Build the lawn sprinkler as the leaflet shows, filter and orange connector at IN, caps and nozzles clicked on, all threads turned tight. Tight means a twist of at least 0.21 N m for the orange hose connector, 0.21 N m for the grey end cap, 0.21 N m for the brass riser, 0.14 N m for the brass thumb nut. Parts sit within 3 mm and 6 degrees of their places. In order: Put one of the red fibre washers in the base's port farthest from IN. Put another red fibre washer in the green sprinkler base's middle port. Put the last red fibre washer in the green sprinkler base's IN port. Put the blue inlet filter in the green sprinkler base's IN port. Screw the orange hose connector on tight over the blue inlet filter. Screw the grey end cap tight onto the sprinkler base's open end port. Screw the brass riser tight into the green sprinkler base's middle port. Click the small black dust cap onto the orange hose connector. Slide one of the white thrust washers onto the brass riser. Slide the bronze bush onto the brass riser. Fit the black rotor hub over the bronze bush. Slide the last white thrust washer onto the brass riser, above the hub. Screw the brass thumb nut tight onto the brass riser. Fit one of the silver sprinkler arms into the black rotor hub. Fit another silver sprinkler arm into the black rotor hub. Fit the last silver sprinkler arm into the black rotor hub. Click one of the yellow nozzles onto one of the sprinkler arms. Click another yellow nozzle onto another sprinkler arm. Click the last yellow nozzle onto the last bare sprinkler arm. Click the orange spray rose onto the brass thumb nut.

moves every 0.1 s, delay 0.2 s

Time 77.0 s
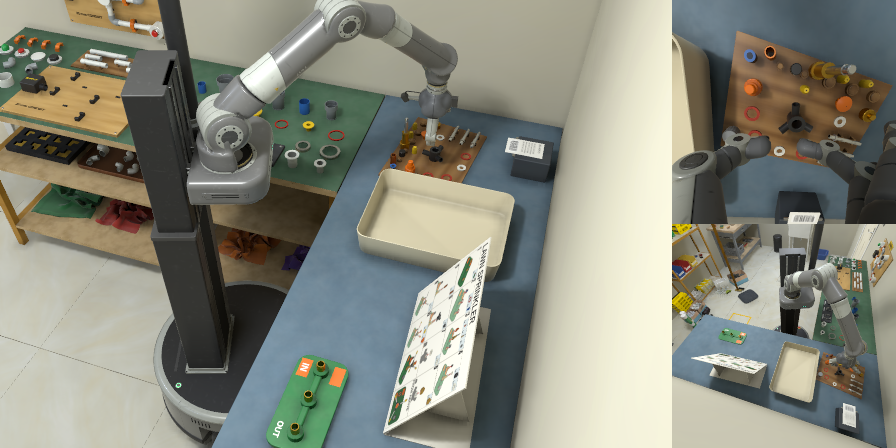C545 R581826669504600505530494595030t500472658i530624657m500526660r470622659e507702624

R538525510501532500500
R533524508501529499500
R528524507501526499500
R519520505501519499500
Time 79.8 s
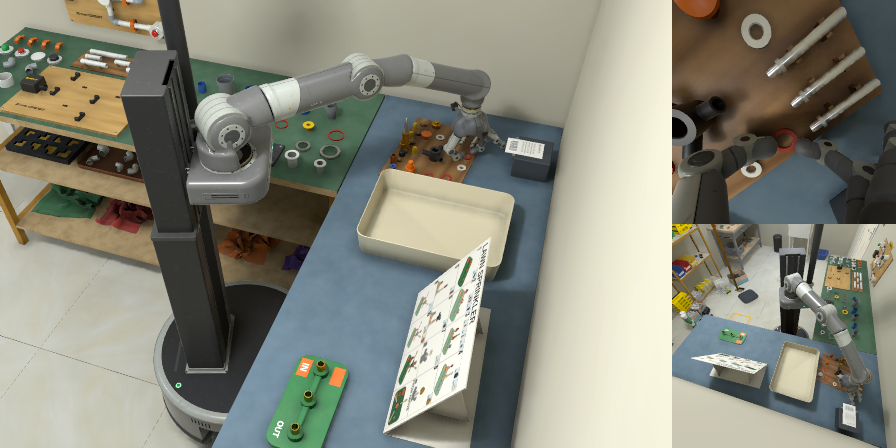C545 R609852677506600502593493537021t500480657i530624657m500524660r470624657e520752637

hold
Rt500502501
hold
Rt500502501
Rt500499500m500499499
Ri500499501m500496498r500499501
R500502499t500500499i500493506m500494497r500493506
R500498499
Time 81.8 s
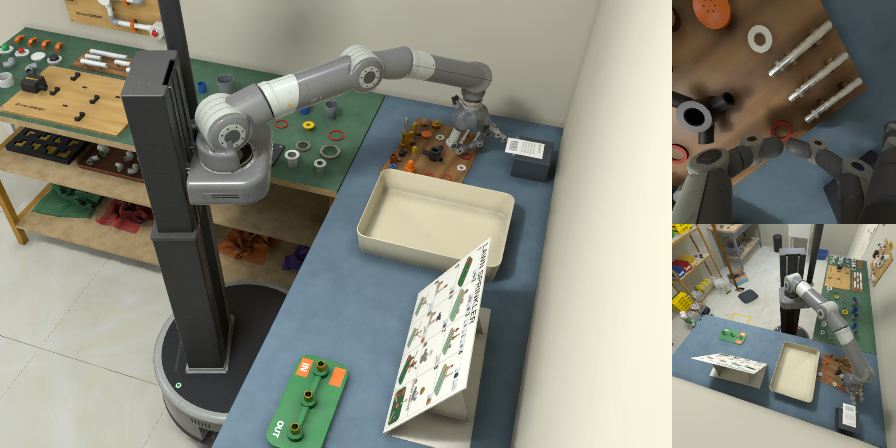C545 R609846677506600503593493537001t500488658i530625657m500512660r470624657e519746637

R500515500t500501499i500499501m500498499r500499500
R500516500t500502498i500494505m500497498r500496503
R500512500m500497498r500495504
R500506500t500497499i500496503m500501499r500498502
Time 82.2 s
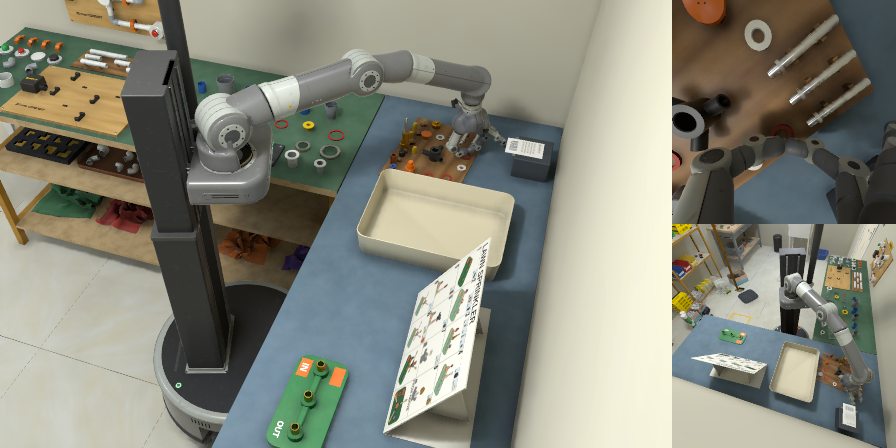C545 R609850677506600502593493537000t500489658i530624657m500510660r470623658e519749637

Rt500489500i500502498m500510500r500502499
Rt500483501i500505496m500516500r500504497
Rt500483502i500505496r500503497
Rt500484502
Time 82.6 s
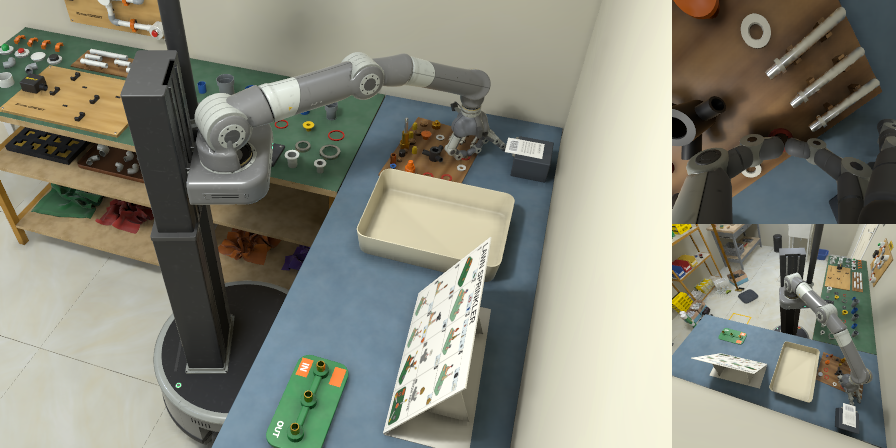C545 R609852677506600503593493537005t500486657i530620660m500514660r470622659e520751637

Rt500487502m500504500r500501499
Rt500490501r500503497
Rt500493502r500503497
Rr500504496
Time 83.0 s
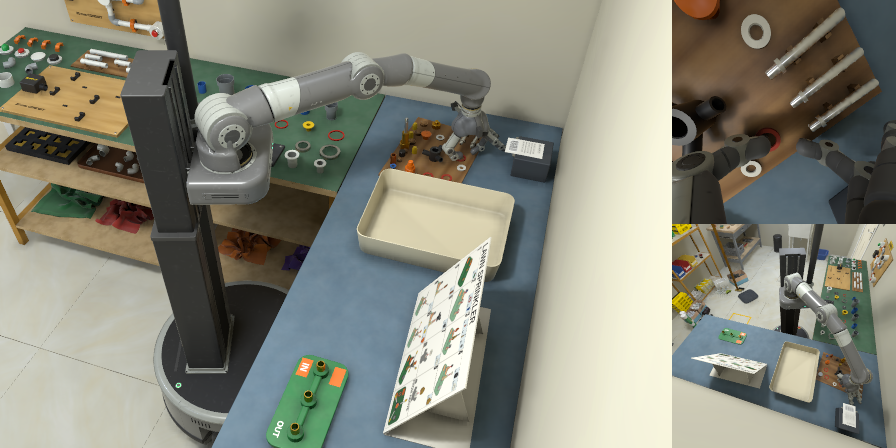C545 R609852677506600503593493537032t500470657i530624657m500525660r470621660e520751637

R500501499t500498502r500503497
R500495500t500499502r500503497
R500488500t500501502
R500483500t500504500
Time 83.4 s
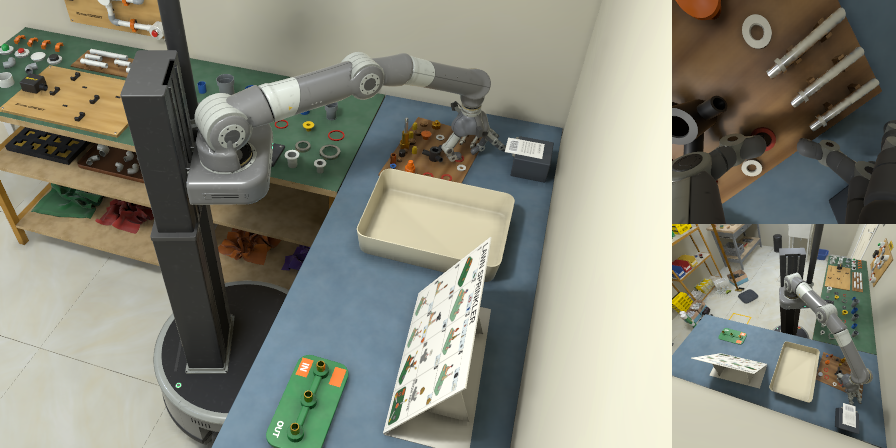C545 R609852677506600502593493537037t500466658i530624657m500526660r470620661e520751637

R500482500t500505499r500503497
R500490500t500505499r500503497
R501496500r500503497
Rr500503497
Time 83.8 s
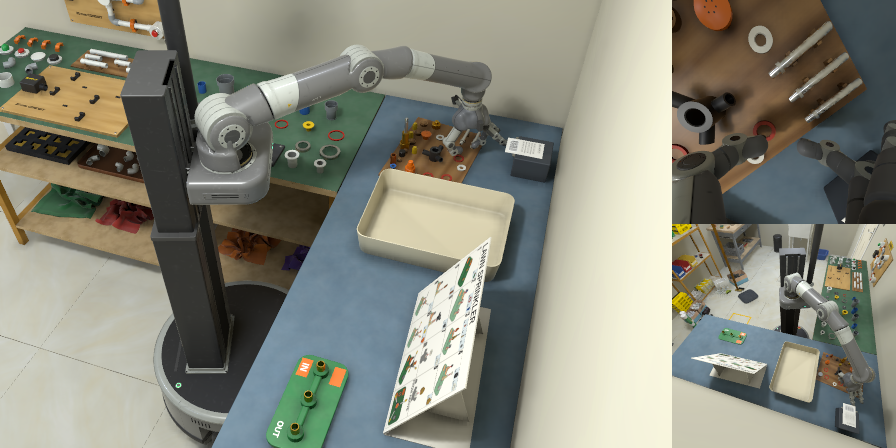C545 R609845677507600503593493537034t500469658i530624657m500526660r470618663e519745637

hold
R499498500r500505496
R500490500
R499481499500501500500
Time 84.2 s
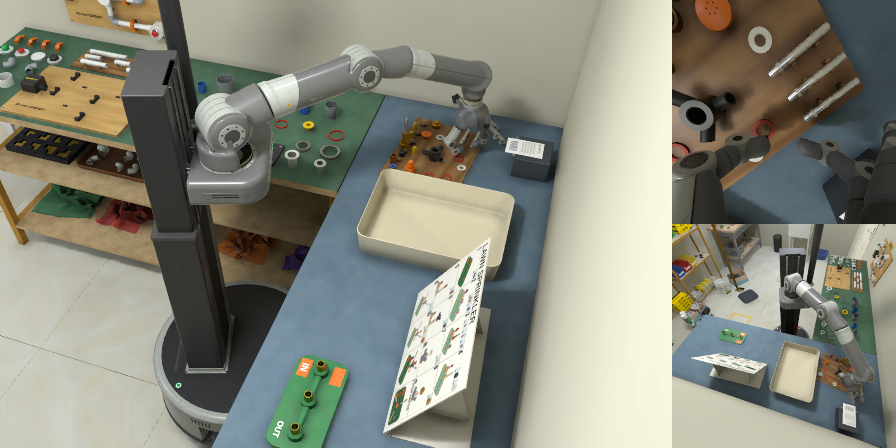C545 R609845677506600502593493537031t500471658i530624657m500526660r470616665e519745637

R491480495500506500500r500505496
R483485493500514501500r500504496
R485495494500528501500
R492506497500540501500r500504496
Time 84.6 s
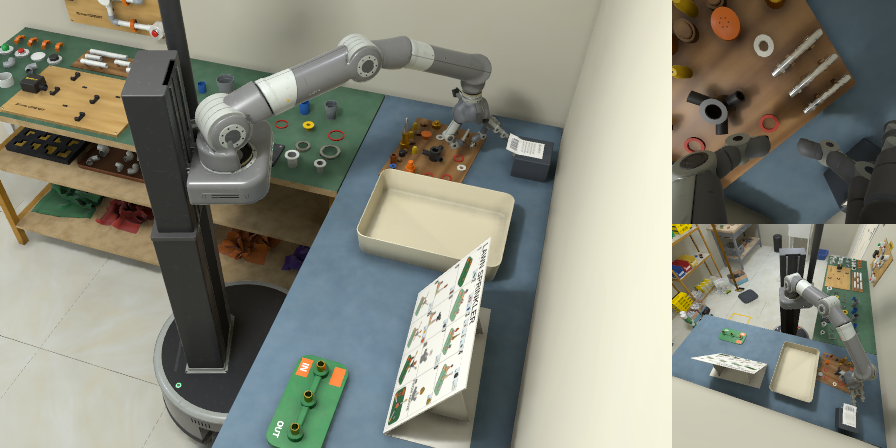C545 R607838676507600502595493530031t500472658i530624657m500526660r470621660e518737637

R497512498499544501500r500503497
R499512499499545501500
R498511499500545500500
R499511500500543499500r500503497
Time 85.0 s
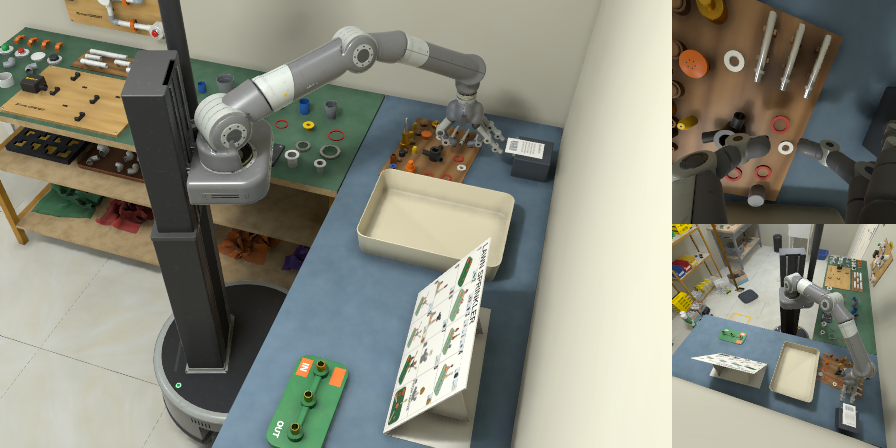C545 R603840674505600498596494471031t500472658i530624657m500526660r470620661e515733640

R500512497499534500500
R501508499500523500500r500503497
R500502500500512500500r500503497
Rr500503497
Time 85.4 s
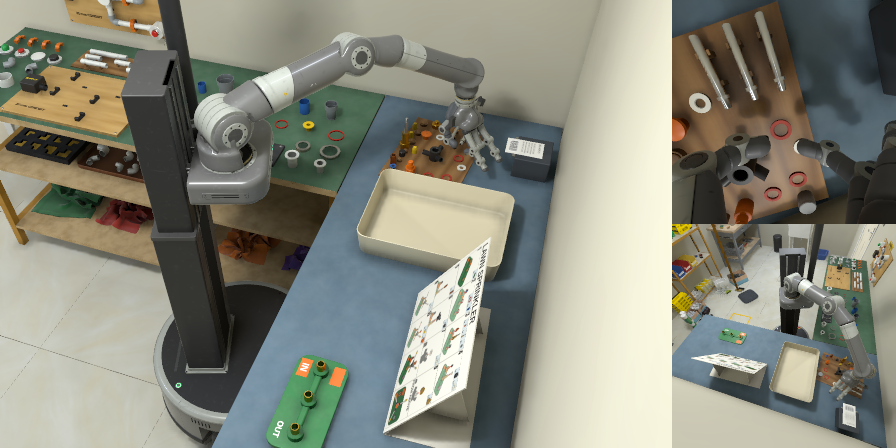C545 R603845674505600495565493424031t500472658i530625657m500526660r470619662e514739645

Rr500503497
Rr500503497
R499501500r500504496
R499509501
R499517501r500506495
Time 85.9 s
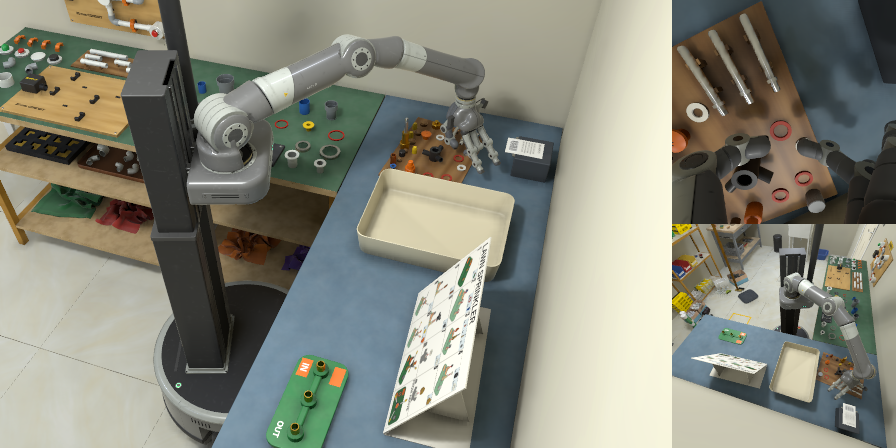C545 R603845674504600494559493420031t500472658i530625657m500526660r470616664e514741645

R500518500
R500514500
R500508500r500505496
Rr500505496
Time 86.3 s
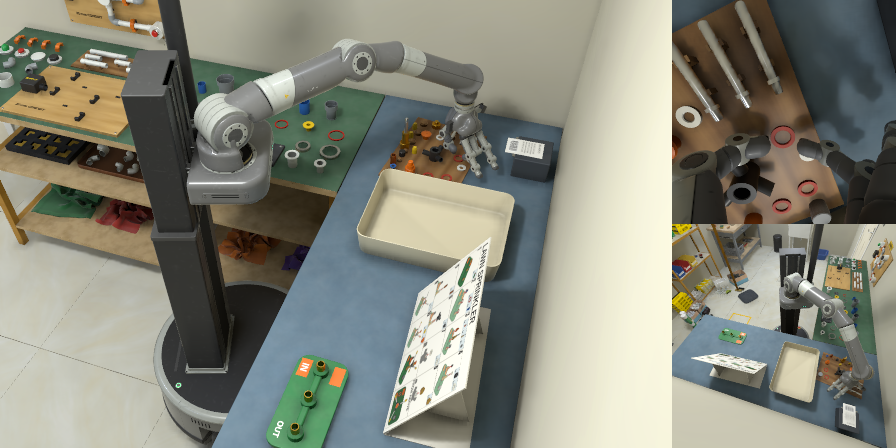C545 R603851675504600494560493420031t500472658i530625657m500526660r470617664e514745645

Rr500505496
Rt500504500m500496500r500505496
Rt500505500m500495500
hold
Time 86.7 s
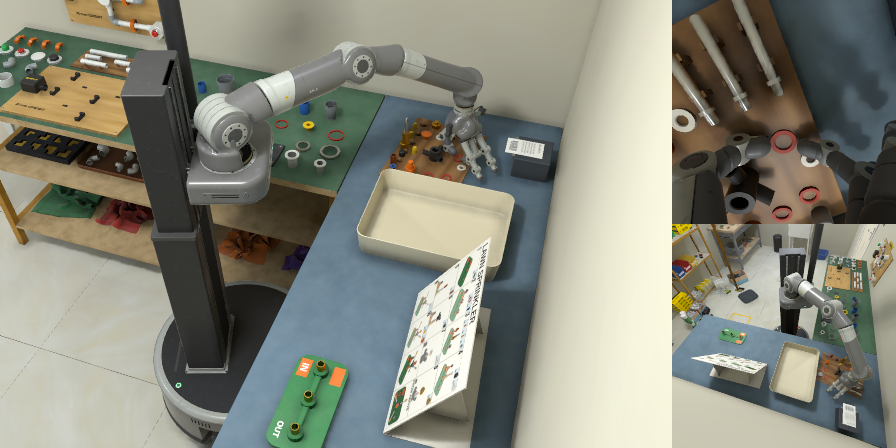C545 R602853675504600494560493420031t500472658i530625657m500526660r470621660e515746645

Rt500500501m500499500
Rt500500499i500498501m500496498r500501499
Rt500501499i500493506m500494497r500497503
R500500500i500493506r500493505
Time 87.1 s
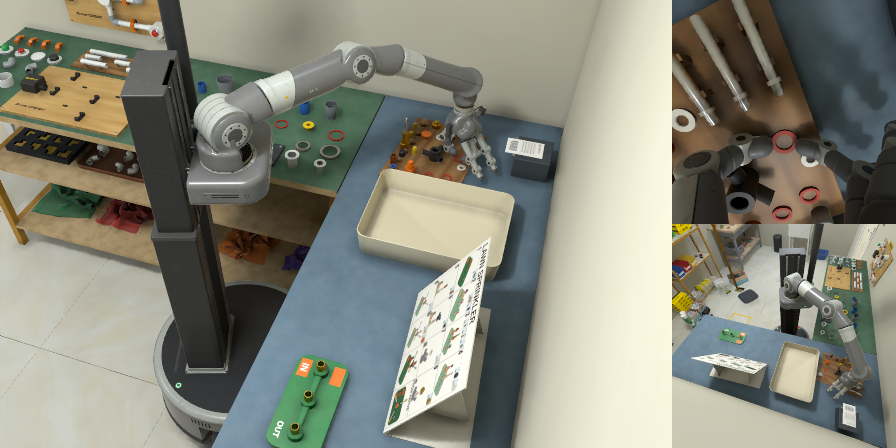C545 R602853675504600494560493420026t500475658i530625657m500524661r470623659e515746645

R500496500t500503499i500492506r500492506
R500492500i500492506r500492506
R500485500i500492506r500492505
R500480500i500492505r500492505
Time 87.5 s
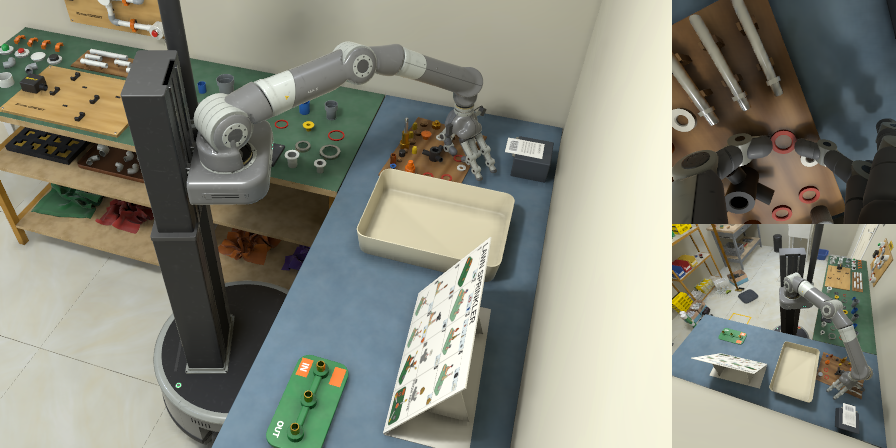C545 R603852675504600494560493420026t500474658i530618663m500523660r470616664e515746645

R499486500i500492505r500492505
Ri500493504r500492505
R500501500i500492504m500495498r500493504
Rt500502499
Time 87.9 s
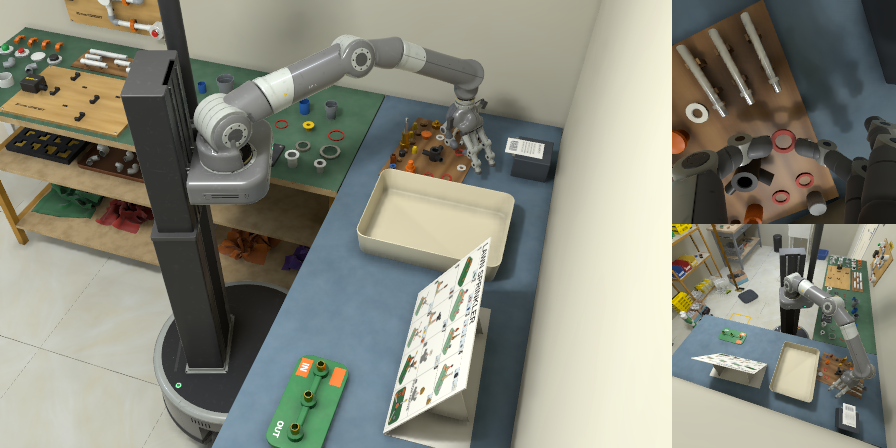C545 R602846675504600494560493420022t500475658i530607670m500520659r470606670e514741645

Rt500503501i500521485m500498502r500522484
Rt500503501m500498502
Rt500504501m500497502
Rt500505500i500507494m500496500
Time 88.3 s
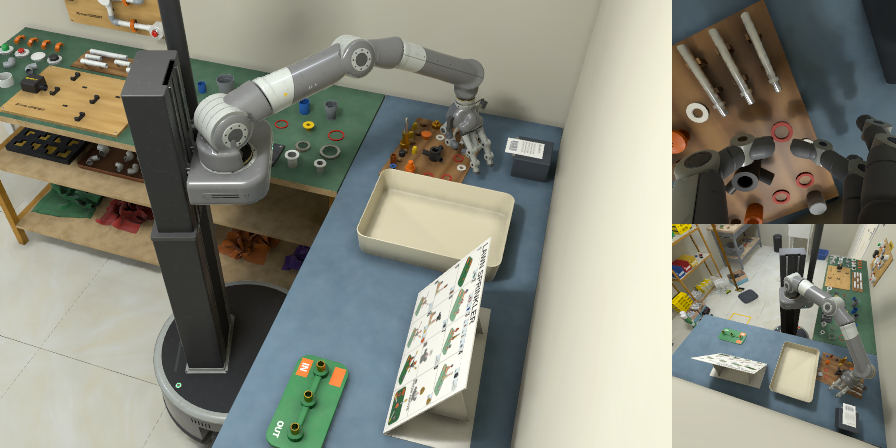C545 R603846675504600494560493420017t500477657i530604671m500517658r470605671e514741645

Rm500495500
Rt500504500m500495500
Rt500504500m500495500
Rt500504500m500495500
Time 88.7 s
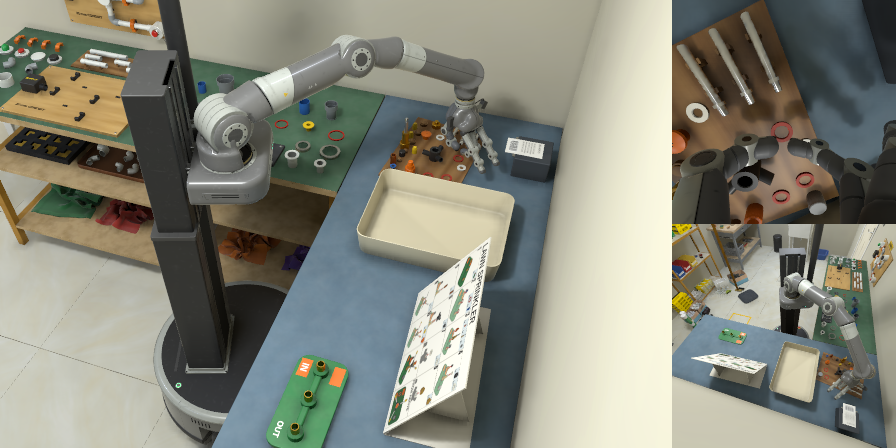C545 R603846675504600494560493420008t500482658i530624657m500514660r470624657e514741645

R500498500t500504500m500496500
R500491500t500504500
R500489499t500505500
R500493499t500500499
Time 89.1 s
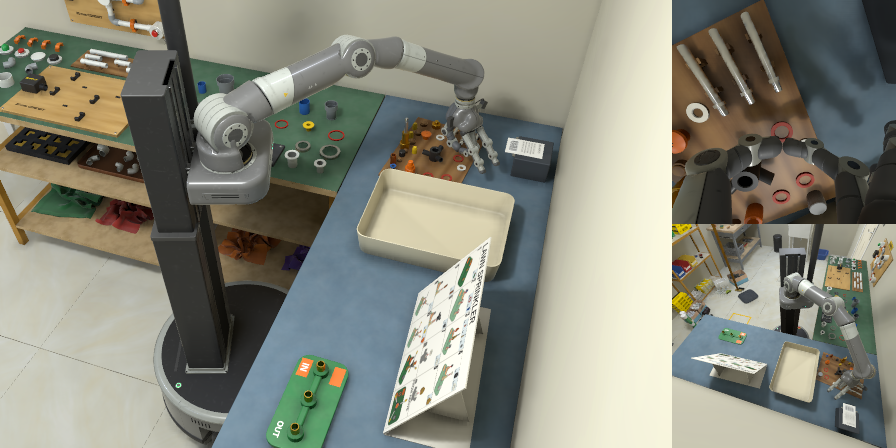C545 R603846675504600494560493420000t500486658i530625657m500508660r470624657e514741645

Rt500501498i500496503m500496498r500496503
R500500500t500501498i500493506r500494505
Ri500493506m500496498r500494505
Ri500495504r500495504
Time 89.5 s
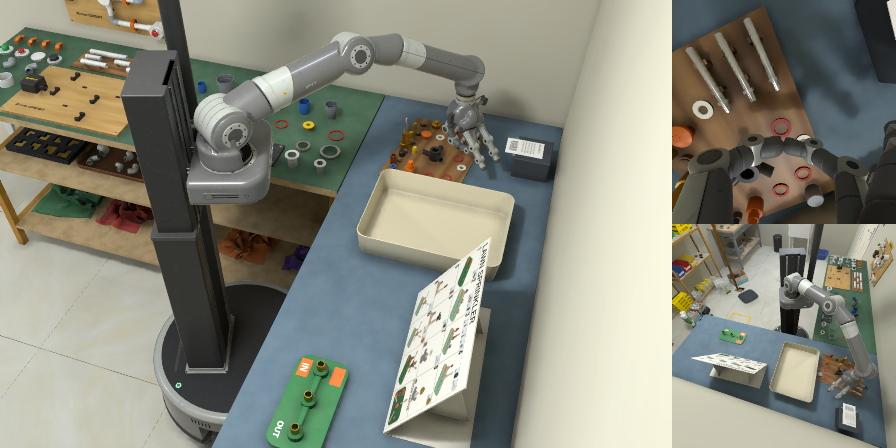C545 R603843674504600494560493420000t500487658i530624657m500508660r470624657e513739645

Rt500499499i500499501m500501499r500499501
Rt500492500i500504497m500510500r500503498
Rt500486501i500507494m500517500r500506495
Rt500486502i500506495m500517501r500506495
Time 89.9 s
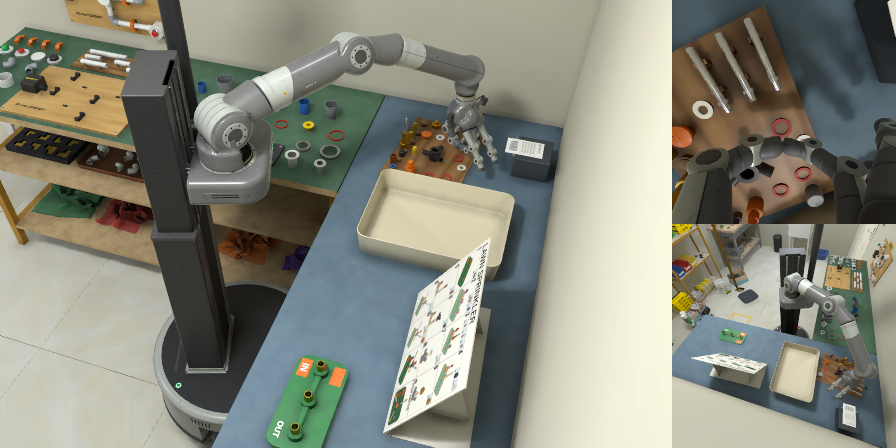C545 R602843674504600494560493420000t500487658i530617663m500507660r470618662e513739645

Rt500490501
hold
Rt500498499m500502500
hold
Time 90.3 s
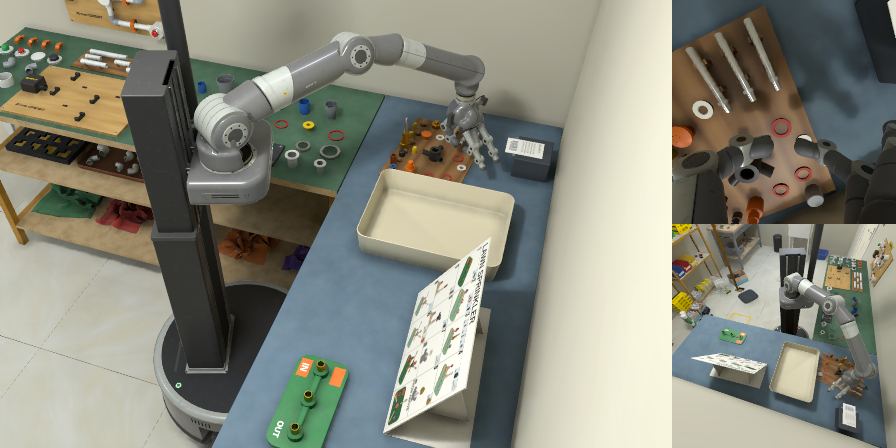C545 R602843674504600494560493420026t500474659i530624657m500524660r470624657e513739645

hold
hold
R500506500
R500513499501500501500
R500519499502500501500
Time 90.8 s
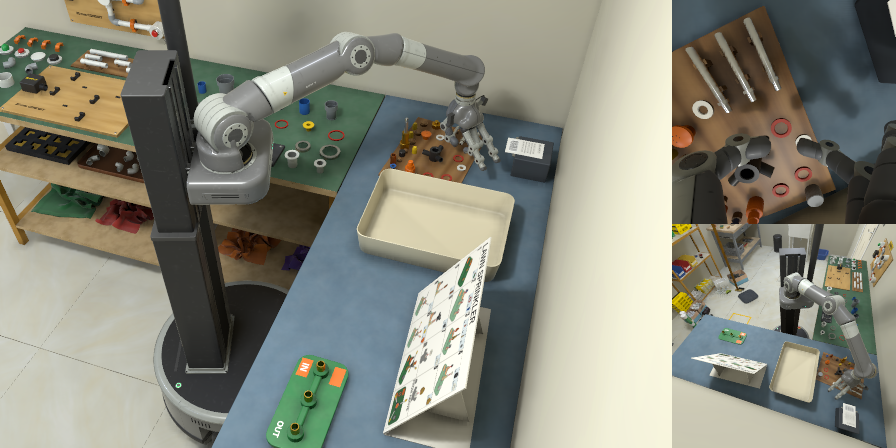C545 R603843674504600494560493420030t500472658i530625657m500526660r470625657e513739645

R500521499503500501500
R499517499
R500510499
R500504501500500500500
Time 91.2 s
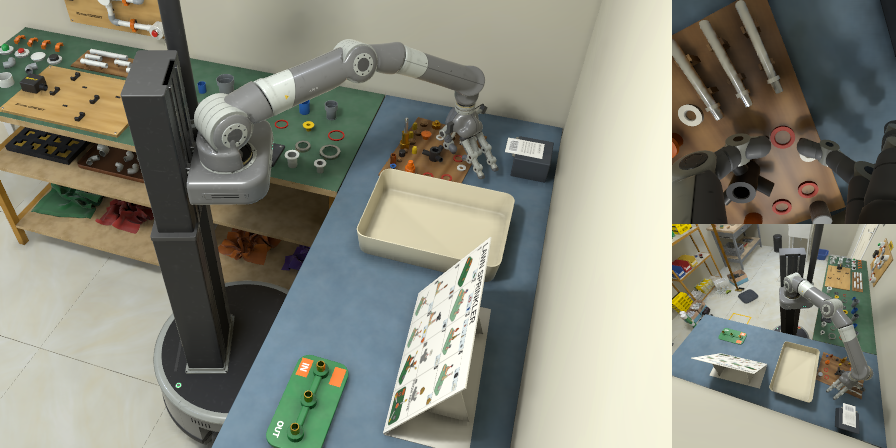C545 R602851674502600497560496420030t500472658i530625657m500526660r470625657e515744644

hold
hold
hold
Rt500506501m500495500
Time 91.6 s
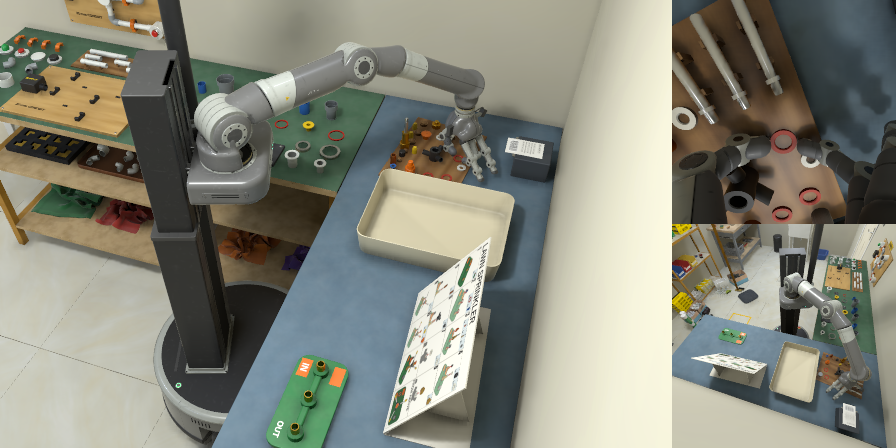C545 R602853674502600497560496420030t500472658i530625657m500526660r470625657e515746644

hold
Rt500505500m500495500
Rt500500499m500498499
Rt500501498i500496503m500495497r500496503
Rt500502498i500493506m500494497r500493506
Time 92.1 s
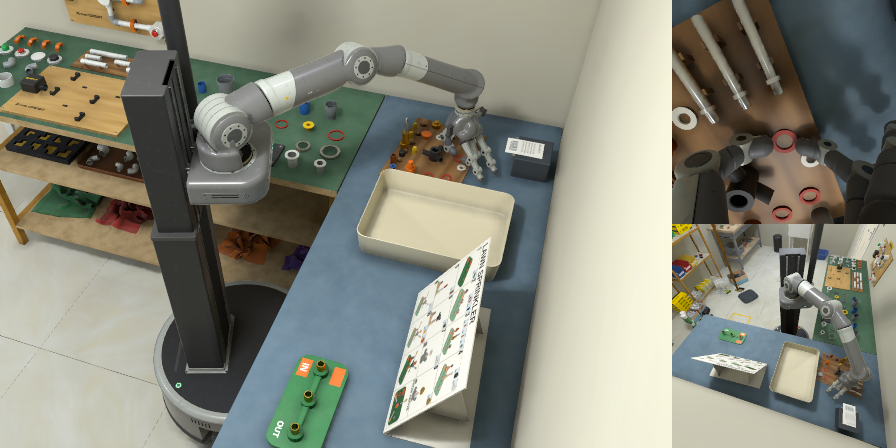C545 R602853674502600497560496420025t500475659i530625657m500524661r470625657e515746644

Ri500493506r500493506
Ri500492506r500492506
Ri500492506r500492506
Ri500492506r500492506
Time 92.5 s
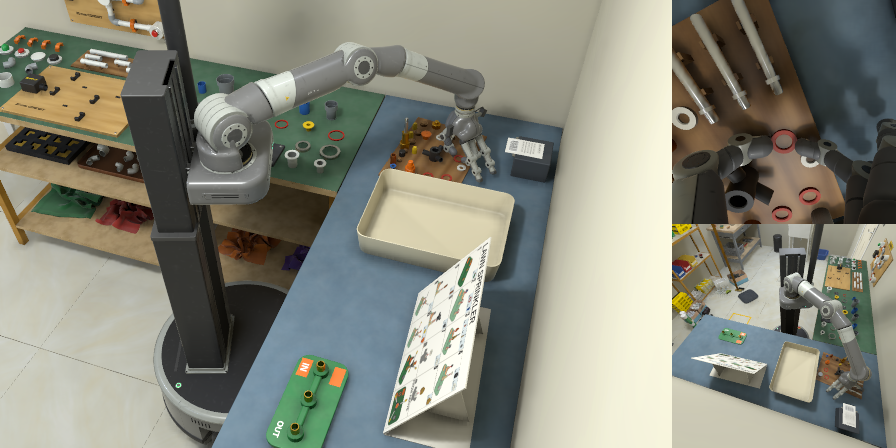C545 R602853674502600497560496420026t500474658i530618662m500523660r470618662e515746644

Ri500492505r500492505
Ri500492505r500492505
R500498500r500493504
R500496500i500494503r500493504
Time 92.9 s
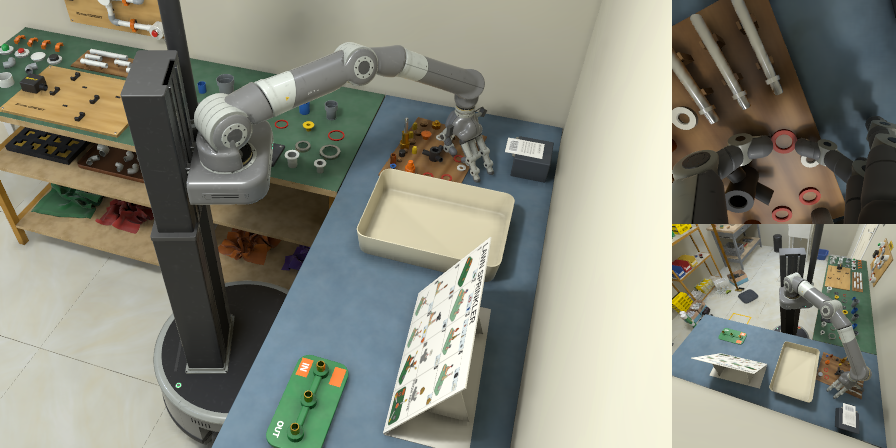C545 R602853674502600497560496420026t500474658i530609669m500523660r470609669e515746644

R500493500
R500490499
R500488499i500498501r500498501
R500490499
